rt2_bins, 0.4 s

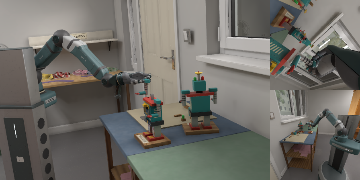R -100 -758 275, -72 -69 5, 69 -71 16, 14, tips 15 31 124, 25 62 126, 6 59 125. Base. Camera -1484 -1189 557, 92 32 -22, 31 -95 -8

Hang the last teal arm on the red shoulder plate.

0 127 128 94 128 126 129 255 128 128 128 128 128 128 128 128 128 128 128 128
